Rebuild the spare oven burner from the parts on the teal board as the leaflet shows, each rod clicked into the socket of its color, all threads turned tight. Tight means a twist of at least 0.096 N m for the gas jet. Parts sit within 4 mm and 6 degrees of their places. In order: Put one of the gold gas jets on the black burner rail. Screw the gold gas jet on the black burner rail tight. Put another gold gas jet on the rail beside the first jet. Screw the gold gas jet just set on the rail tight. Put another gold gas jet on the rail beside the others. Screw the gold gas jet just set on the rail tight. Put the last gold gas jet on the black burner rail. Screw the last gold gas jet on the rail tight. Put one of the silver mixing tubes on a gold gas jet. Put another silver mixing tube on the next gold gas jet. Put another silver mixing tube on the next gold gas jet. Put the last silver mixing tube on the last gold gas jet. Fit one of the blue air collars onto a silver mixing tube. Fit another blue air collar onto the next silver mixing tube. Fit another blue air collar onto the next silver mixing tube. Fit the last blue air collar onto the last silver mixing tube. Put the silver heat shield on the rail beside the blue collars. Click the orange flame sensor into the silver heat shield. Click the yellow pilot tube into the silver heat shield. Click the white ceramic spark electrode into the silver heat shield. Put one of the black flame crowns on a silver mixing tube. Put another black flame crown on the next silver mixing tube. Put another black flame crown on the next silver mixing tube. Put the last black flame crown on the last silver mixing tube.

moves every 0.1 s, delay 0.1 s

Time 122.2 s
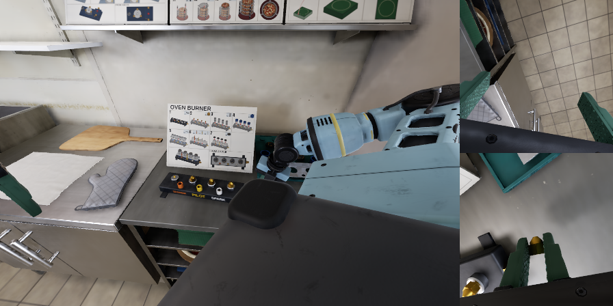C536 R540625363488596526584524451018e610534324 L423555272500600500442500418110e408505197 E445536

R543503496511537488500e501502500
R543505495509536487500e497505506
R538507495506529488500e495506508
R531511494504521491500
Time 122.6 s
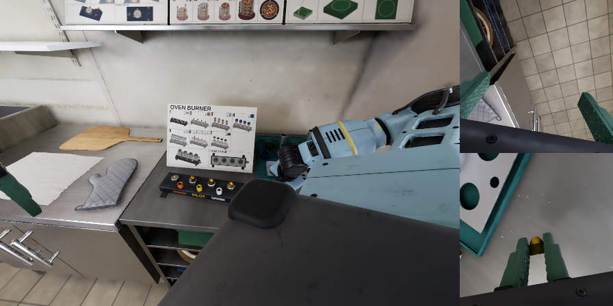C536 R559627361521590538552522417018e609535324 L423555272500600500442500418110e407505197 E445536

R520513496502512495500
R509512498
R503508498
hold
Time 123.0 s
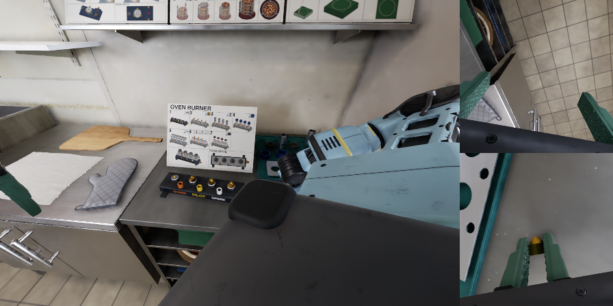C536 R566632360532587536540522411018e608536326 L424555272500600501442500418110e408505197 E445536

R500500500
hold
hold
R499502500
R499503500
